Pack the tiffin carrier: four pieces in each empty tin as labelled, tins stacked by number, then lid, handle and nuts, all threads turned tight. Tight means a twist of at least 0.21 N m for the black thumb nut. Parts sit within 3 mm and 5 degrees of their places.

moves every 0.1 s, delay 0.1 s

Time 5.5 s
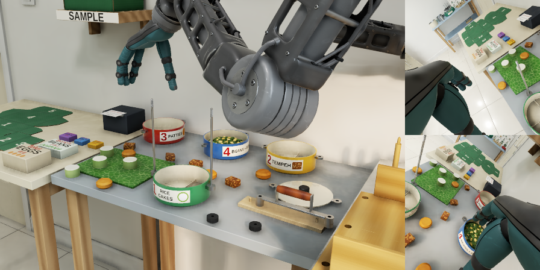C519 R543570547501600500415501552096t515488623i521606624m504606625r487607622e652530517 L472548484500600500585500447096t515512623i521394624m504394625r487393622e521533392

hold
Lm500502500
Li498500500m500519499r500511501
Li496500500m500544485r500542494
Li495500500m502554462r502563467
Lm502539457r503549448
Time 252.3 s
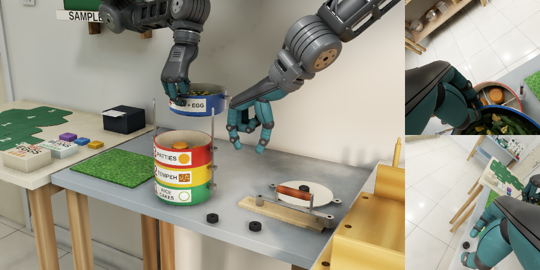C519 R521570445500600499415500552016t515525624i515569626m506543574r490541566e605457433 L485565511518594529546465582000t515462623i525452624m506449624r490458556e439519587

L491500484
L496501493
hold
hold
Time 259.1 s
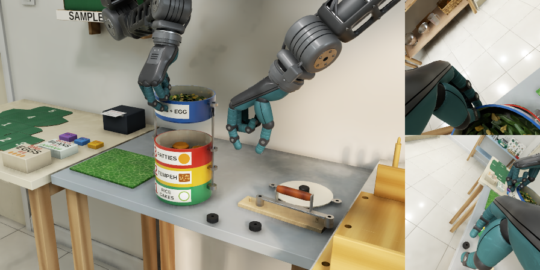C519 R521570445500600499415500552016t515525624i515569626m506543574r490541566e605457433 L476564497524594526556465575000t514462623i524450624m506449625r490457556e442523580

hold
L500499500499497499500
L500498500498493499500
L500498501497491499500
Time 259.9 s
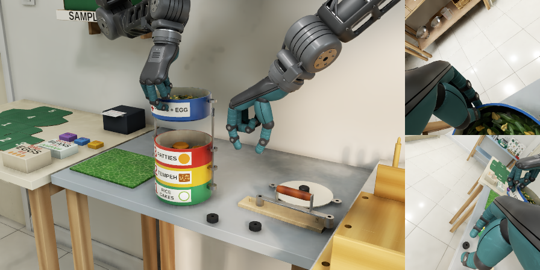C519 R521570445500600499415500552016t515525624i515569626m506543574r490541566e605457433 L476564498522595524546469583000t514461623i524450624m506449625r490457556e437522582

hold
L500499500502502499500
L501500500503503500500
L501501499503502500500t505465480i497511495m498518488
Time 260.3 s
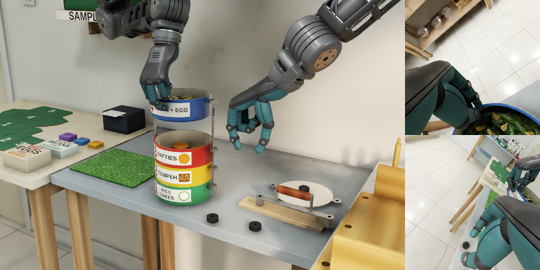C519 R521570445500600499415500552016t515525624i515569626m506543574r490541566e605457433 L476564497522595524547469583000t514462623i524450624m506449625r490457556e437522581

L500502499503501500500
L499503500
L500504500t506465480i496509496m498518489
L500504500
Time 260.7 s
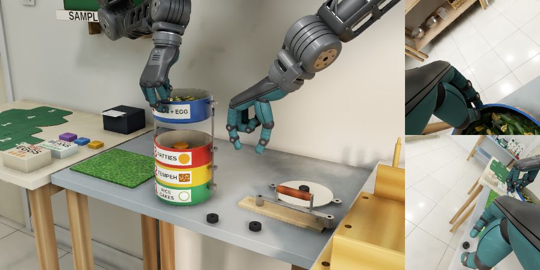C519 R521570445500600499415500552016t515525624i515569626m506543574r490541566e605457433 L476565497522594526549467581000t514462623i525450624m506449624r490457556e439523580

L500504500
L500504500i497512495
L500504500
L500505500
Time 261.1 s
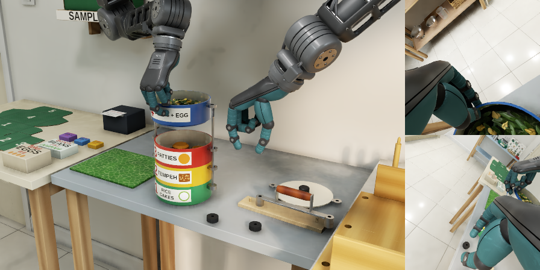C519 R521570445500600499415500552016t515525624i515569626m506543574r490541566e605457433 L476567497522594526549467581000t515461623i524449625m507449625r490457556e438523581

L500505500
L500503500
L500500500500501499500
hold
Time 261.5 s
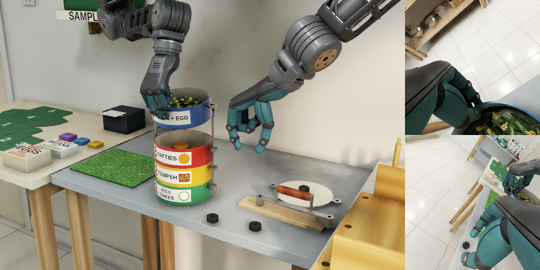C519 R521570445500600499415500552016t515525624i515569626m506543574r490541566e605457433 L476569497522594526548466581000t515461623i525450625m507450624r490457556e438523580

hold
L500494500
L500489500
L500486500
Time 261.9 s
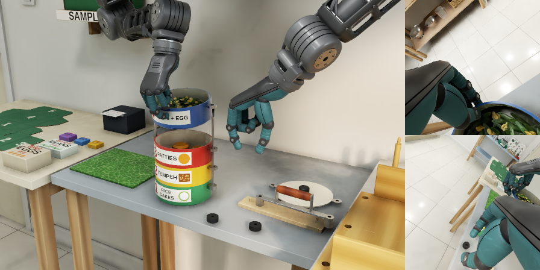C519 R521570445500600499415500552016t515525624i515569626m506543574r490541566e605457433 L476569497523594526549466580000t515461623i525450625m507450624r490457556e438523581

L500487500
L500491500
L500496500501500500500
hold
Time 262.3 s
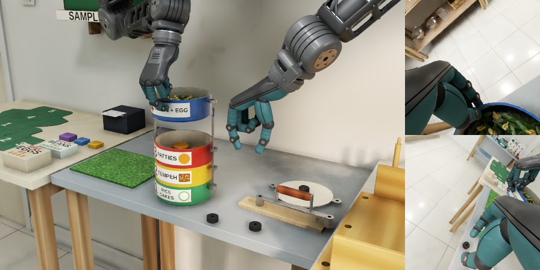C519 R521570445500600499415500552016t515525624i515569626m506543574r490541566e605457433 L476564497523594525549467581000t516462623i525450625m507449624r490457556e439522581

hold
L501500499502501500500
L501500499503502500500
L501501499
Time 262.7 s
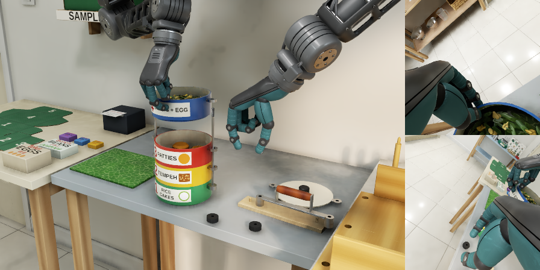C519 R521570445500600499415500552016t515525624i515569626m506543574r490541566e605457433 L476564497522594526549467580000t516462623i525450625m507449624r490457556e439523581

L500502500502501499500
L499503500
L499503499
L500504500
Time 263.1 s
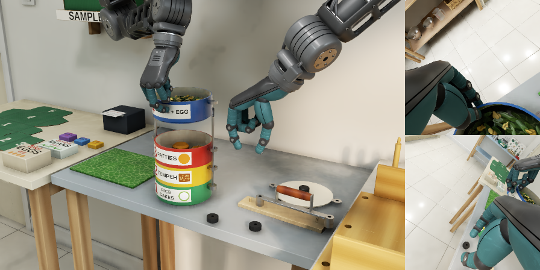C519 R521570445500600499415500552016t515525624i515569626m506543574r490541566e605457433 L477565497523594527551465579000t516462623i525450625m507449624r490457556e440523580

L500504500
L500504500
L500504500
L500505500
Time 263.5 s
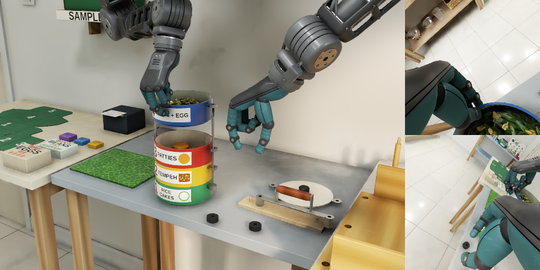C519 R521570445500600499415500552016t515525624i515569626m506543574r490541566e605457433 L476567497523594527551465579000t516462623i525450625m507449624r490457556e440523580

L500504500
L500502500
hold
Li495512494m498517490
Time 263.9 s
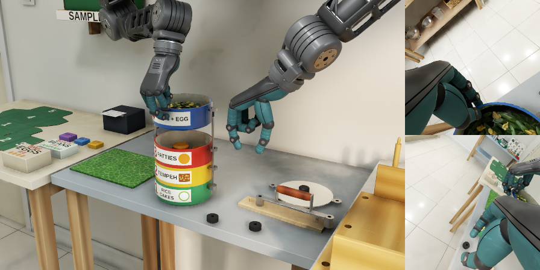C519 R521570445500600499415500552016t515525624i515569626m506543574r490541566e605457433 L476569497523594527551465579000t516462623i525450625m507449624r490457556e440523580

hold
L500500500
L500507500501501500500
L500515500
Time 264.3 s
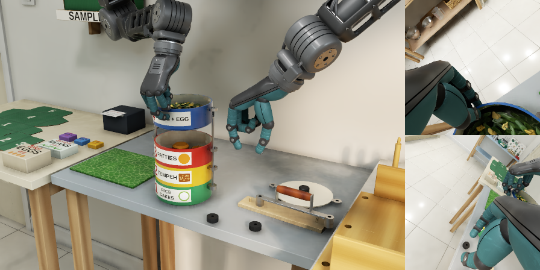C519 R521570445500600499415500552016t515525624i515569626m506543574r490541566e605457433 L477570497523594527551465579000t515462623i523450625m506449624r490457556e440523580

L500521500i496513493m499516490
L500523500500500500500
L499520500
L500514500i502515492
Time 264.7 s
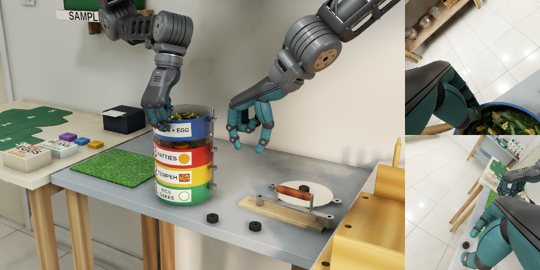C519 R521570445500600499415500552016t515525624i515569626m506543574r490541566e605457433 L477579497522594526552466578000t515462623i517450624m505450624r490457556e439523580

L500507500
hold
Li499513494
hold
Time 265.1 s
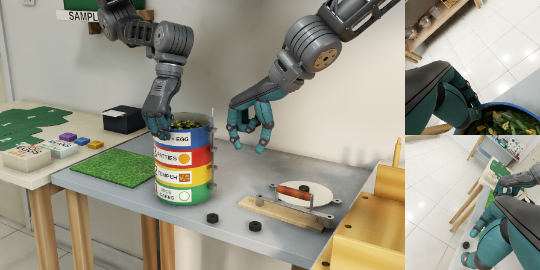C519 R521570445500600499415500552016t515525624i515569626m506543574r490541566e605457433 L477582497522594526552466578000t516462623i522450624m506450624r490457556e438523580

Li496510496m499515491
Lt503464479i494508497
Rt500498501i500503501m500500502 Li495510495
Rt500489502i500513502m499502515 Li497513494
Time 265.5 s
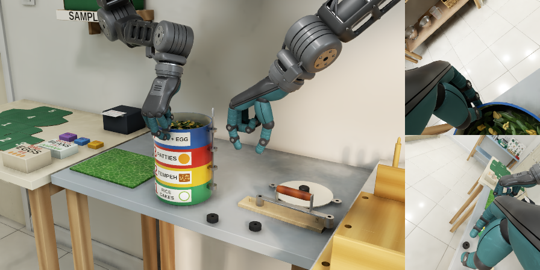C519 R521570445500600499415500552016t515525624i515569626m506543574r490541566e605457433 L477582497522594526552466579000t517462623i523450625m506449624r490457556e438523580

Rt500476502i503522501m498520539
Rt500469499i506528498m498544546 Lt502464479i495510495
Rt500475497i506521497m500553532
Ri506513497m502540512
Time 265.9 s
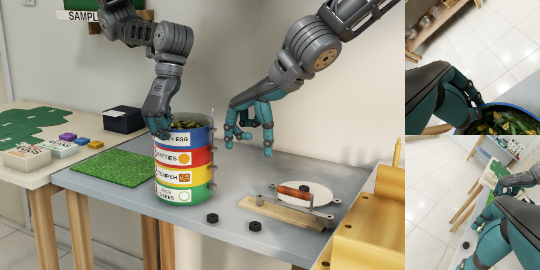C519 R521570445500600499415500552061t515501626i518593627m504562614r490541566e605457433 L477582497522594526552466579000t517462623i527451624m506450624r490457556e438523580

Rm502523501 L500500500
Li496512494
hold
hold
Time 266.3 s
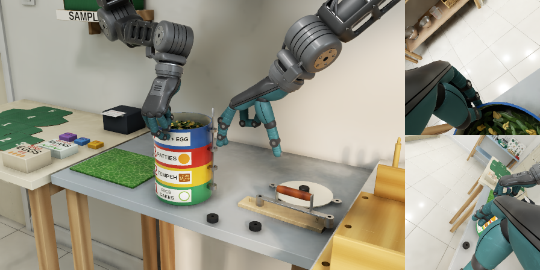C519 R521570445500600499415500552096t515488623i524605624m506605626r490541566e605457433 L477582497522594526552466579000t516462623i525450624m506449624r490457556e438523580

L500501500500500500500t501480492i497506498m499508496
Lt500499500i499500500m499500500
Lt500502500i500498500m500497500
Lt500503500i501496500m501495501
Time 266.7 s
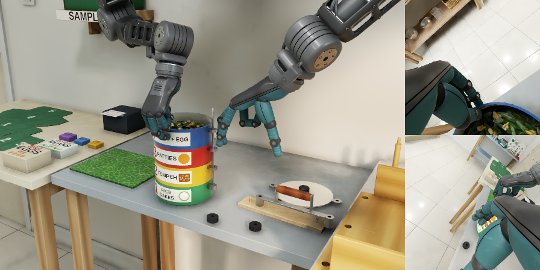C519 R521570445500600499415500552096t515488623i524606624m506606626r490541566e605457433 L476582497522594525552467579000t516463624i525450624m505450624r490457556e438523580

Lt500506500i501489501m501489501r500501502
Lt499507500i499488500r500502506
L500499500t499503500i499493500r500503507
Li498498500r500502506
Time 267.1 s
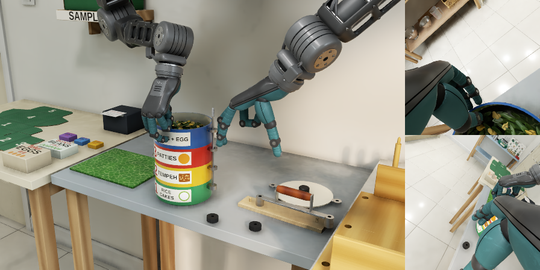C519 R521570445500600499415500552096t515488623i524606624m506606626r490541566e605457433 L477582497522594526552466579014t516469624i526440625m506440625r490458558e438523580

Lt499499501i499500501r500501504
hold
L500499500
L500498500t500499500r500500501
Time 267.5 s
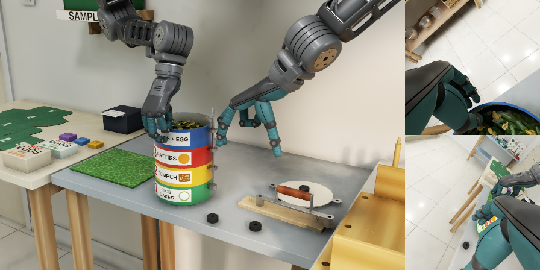C519 R521570445500600499415500552096t515488623i524606624m506606626r490541566e605457433 L477582497522594526552466579016t515469624i524438625m506438625r490460565e438523580

L500491500
L500480500
L499476500500494501500
L498482500499483501500
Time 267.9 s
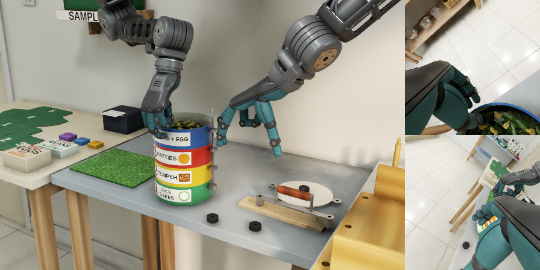C519 R521570445500600499415500552096t515488623i524606624m506606626r490541566e605457433 L476578497522594526552466579016t515469624i524438625m506438625r490460566e439523580

L495491500498475502500
L492497500497471502500
L490501500497469501500
L488503500497469500500
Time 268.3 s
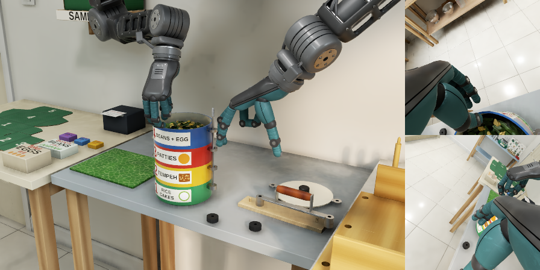C519 R521570445500600499415500552096t515488623i524606624m506606626r490541566e605457433 L474573497511595528526470592016t515469624i524438625m506438625r490460566e430523580

L487504501496469500500
L486506501496469500500
L486507501497469499500
L485507501497470499500
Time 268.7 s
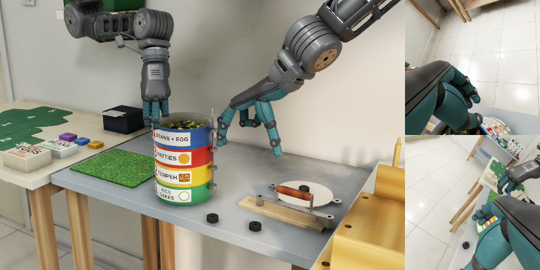C519 R521570445500600499415500552096t515488623i524606624m506606626r490541566e605457433 L469575498497597525483475595016t515469624i524438625m506438625r490460566e412522578

L485507501497470498500
L485508502497469498500
L484508500497469498500
L484508501497470498500
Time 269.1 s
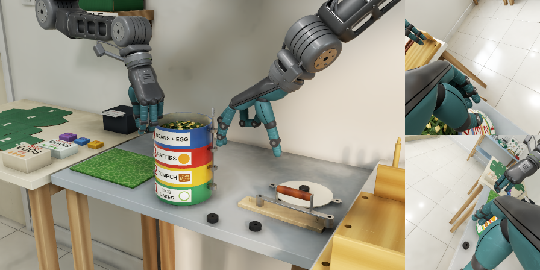C519 R521570445500600499415500552096t515488623i524606624m506606626r490541566e605457433 L462578498489598518443479580016t515469624i524438625m506438625r490460566e394516575

L484508501498470497500
L483508501498469497500
L483509501499469497500
L484509501499469497500
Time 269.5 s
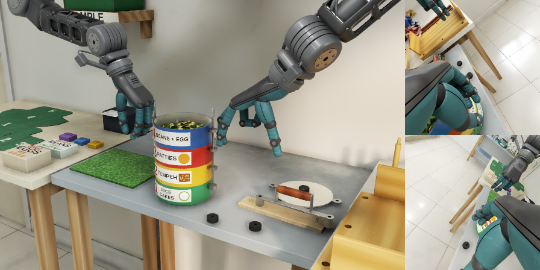C519 R521570445500600499415500552096t515488623i524606624m506606626r490541566e605457433 L456581498486599508414484548016t515469624i524438625m506438625r490460566e379508568

L484509501499469496500
L483508501500469496500
L483508501500469496500e488491482
L485508500500469496500e492495483
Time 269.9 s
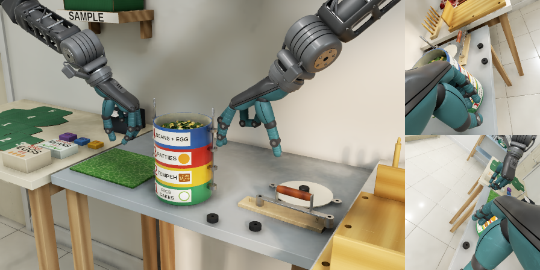C519 R521570445500600499415500552096t515488623i524606624m506606626r490541566e605457433 L449585498488599501401488507016t515469624i524438625m506438625r490460566e369501560

L485509501501469496500e495498481
L485509500501469497500
L486509500501469497500
L487510500502469497500
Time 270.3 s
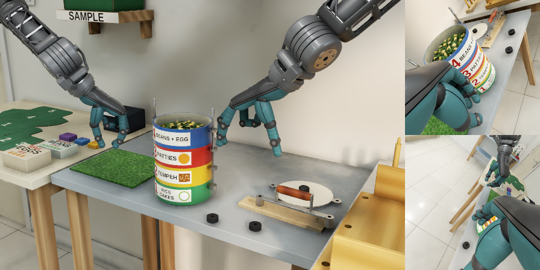C519 R521570445500600499415500552096t515488623i524606624m506606626r490541566e605457433 L442588498494600497407493463016t515469624i524438625m506438625r490460566e366499552

L488510499502469497500
L489510499502471497500
L492509500502475498500
L496508500502481499500
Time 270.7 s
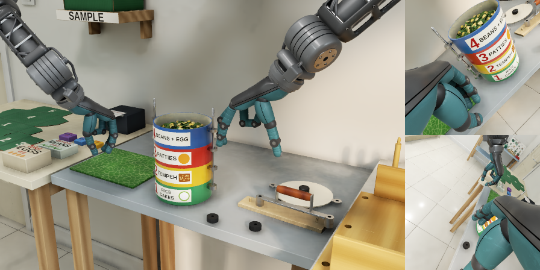C519 R521570445500600499415500552096t515488623i524606624m506606626r490541566e605457433 L437592498499600498431498427016t515469624i524438625m506438625r490460566e367501542

L499505500501488500500
hold
L499500500500499500500
hold
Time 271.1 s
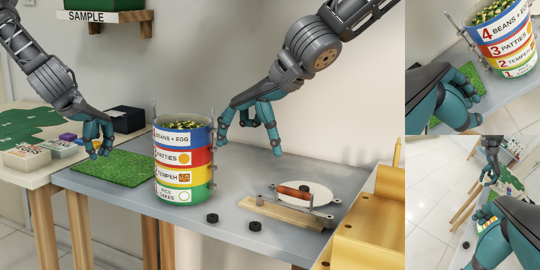C519 R521570445500600499415500552096t515488623i524606624m506606626r490541566e605457433 L436595498500600499447499415016t515469624i524438625m506438625r490460566e369502536

L500500500
hold
R500498500 L500499500
R500492500e500492500 L500493500e501494502
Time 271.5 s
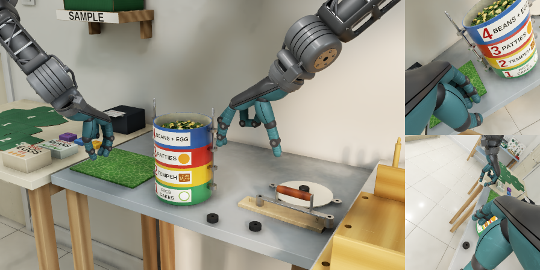C519 R521570445500600499415500552096t515488623i524606624m506606626r490541566e605457433 L436595498500600499447499415016t515469624i524438625m506438625r490460566e368502536

R500484500e500484500 L500484500e501485502
R500477500e501477501 L501476500e500478501
R500473499e502475503 L500472499e499476501
R500474500e502475502 L500474499e499476501
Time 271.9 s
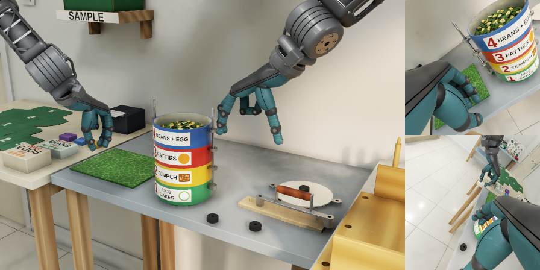C519 R521562445500600499415500552096t515488623i524606624m506606626r490541566e605451433 L436587498500600499447499415016t515469624i524438625m506438625r490460566e368497537

R500477500e500477500 L500477500e500478500
R500481500e499480498 L500481501e501480499
R500487500e497484496 L500487500e502483499
hold
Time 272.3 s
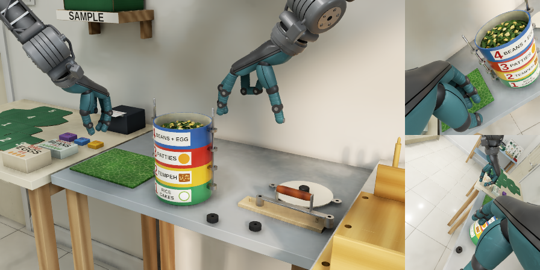C519 R521553445500600499415500552096t515488623i524606624m506606626r490541566e606441434 L436578498500600499447499415016t515469624i524438625m506438625r490460566e368488537

R500499500
hold
hold
hold
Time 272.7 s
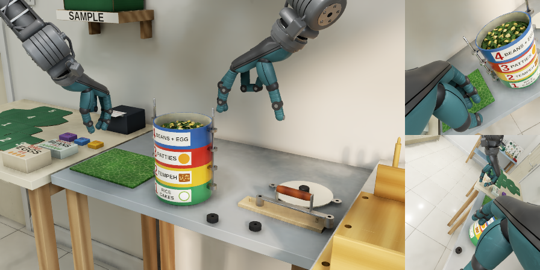C519 R521552445500600499415500552096t515488623i524606624m506606626r490541566e605439433 L436577498500600499447499415016t515469624i524438625m506438625r490460566e369485537

hold
R505501506500506500500t500512501i500490501m500493499
R512504513500512500500t500516501i500484501m500488499
R520514522500519500500t500514501i500486501m500488500
R526523529500524500500t500512500i500488500m500487500
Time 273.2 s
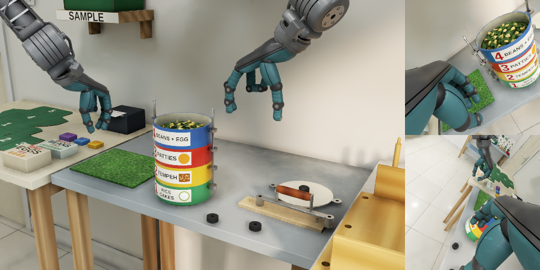C519 R524554448500600499421501562078t515501624i524593625m506597625r490541566e605439433 L436577498500600499447499415016t515469624i524438625m506438625r490460566e369485537

R528530534500526500500t500513500i500488500m500487500
R530532536501525500500t500513500i500489500m500488500
R529533536501525500500t500510500i500494500m500488500
R529533536500525500500t500502500i500495500m500495500
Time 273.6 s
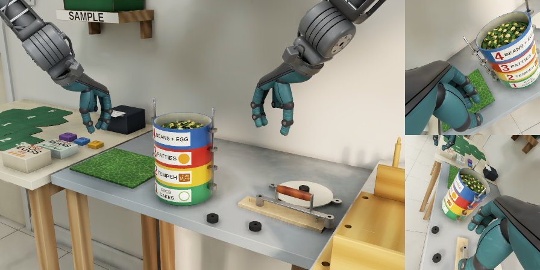C519 R536566462499600499448500586049t515516625i524578625m506581625r490541566e602444430 L436577498500600499447499415016t515469624i524438625m506438625r490460566e369485537

R528533536500525500500t500502500i500496500m500495500
R527533537500524499500i500498500m500499500
R526533537500524499500t500504500i500498500m500498500r500500497
R526533537500523499500t500501500r500499500
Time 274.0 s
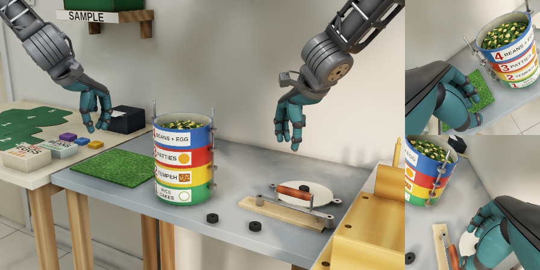C519 R547581478500600499482501598041t515519625i524575625m506575625r490541566e595456425 L436577498500600499447499415016t515469624i524438625m506438625r490460566e369485537

R526533537500523500500t500504500i500497500m500498500r500500499
R526534537500524500500t500499500i500501500m500499500r500500502
R525534538500525499500t500499500i500501500
R523534537500525499500
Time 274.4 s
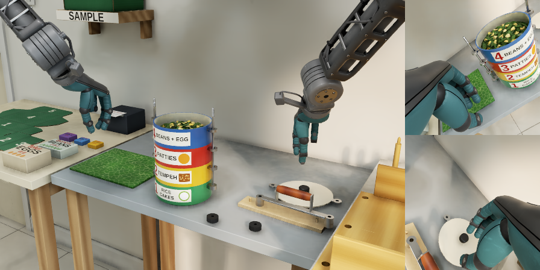C519 R558595493499600499516501599038t515521625i524573625m506574625r490540566e585471424 L436577498500600499447499415016t515469624i524438625m506438625r490460566e369485537

R521534535500524500500e476540518
R518533531500522500500e477537521
R513527523500516499500e480529519
R507521513500510499500e484521513
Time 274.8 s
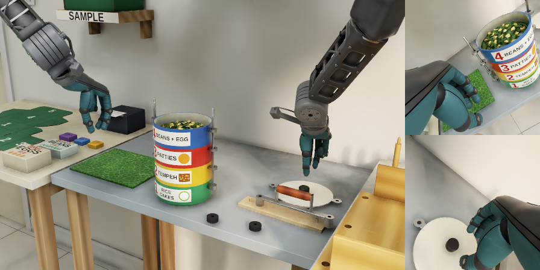C519 R567609507499600499547501588039t515520625i524574625m506574625r490540566e575488431 L436577498500600499447500415016t515469624i524438625m506438625r490460566e369485537

R504512505
R502504502500502500500
hold
hold
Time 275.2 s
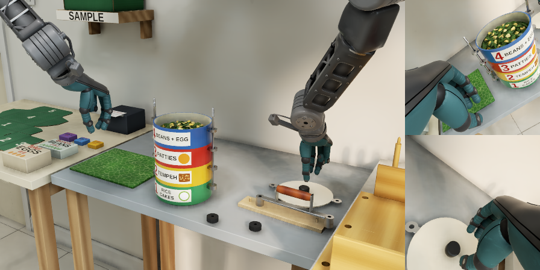C519 R568613509500600499553501585039t515520625i524574625m506574625r490540566e571494435 L436577498500600499447499415016t515469624i524438625m506438625r490460566e369485537

R495506502
R492513504
R492520505
R496523503
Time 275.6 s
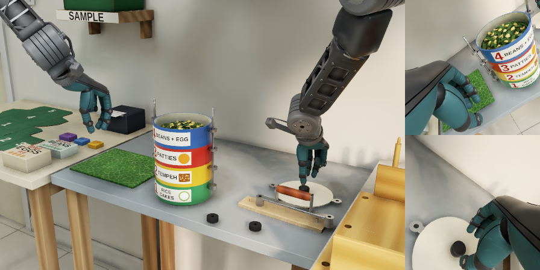C519 R566617510500600499553501585039t515520625i524574625m506574625r490540566e569496436 L436577498500600499447499415016t515469624i524438625m506438625r490460566e369485537

R499520501
R500515500
R501508499
hold
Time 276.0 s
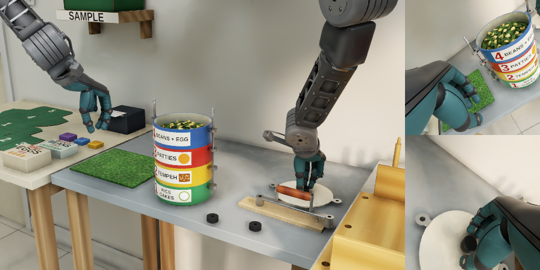C519 R566625511500600499553501585039t515520625i524574625m506574625r490540566e563501441 L436577498500600499447499415016t515469624i524438625m506438625r490460566e369485537

R500500500
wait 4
R499500500
hold
hold
hold
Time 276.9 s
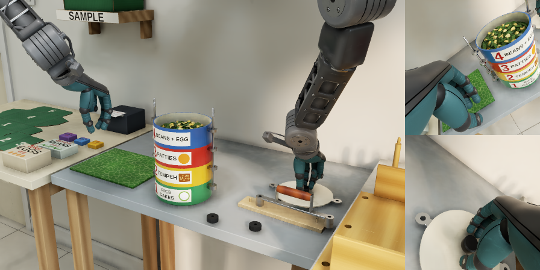C519 R565625511500600499553501585039t515520625i524574625m506574625r490540566e563502441 L436577498500600499447499415016t515469624i524438625m506438625r490460566e369485537

Rt500505500i500495500m500496500
hold
Rt500505500i500495500m500496500
Rt500505500i500495500m500496500
Rt500505500i500495500m500496500
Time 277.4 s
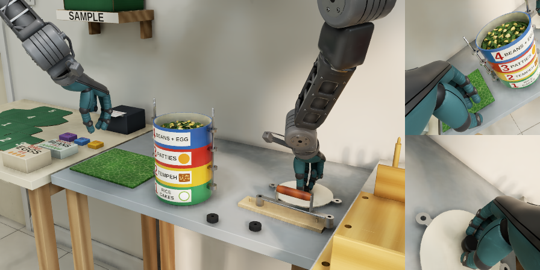C519 R565625511500600499553501585029t515525625i524568626m506569625r490540566e563502441 L436577498500600499447499415016t515469624i524438625m506438625r490460566e369485537

Rt500505500i500494500m500496500
Rt500501500i500499500m501496500
Rm501498500
R500500500t500506498i499496499m500499499r500500499
Rt500508498i499495499r500500497
R500498500t500506499
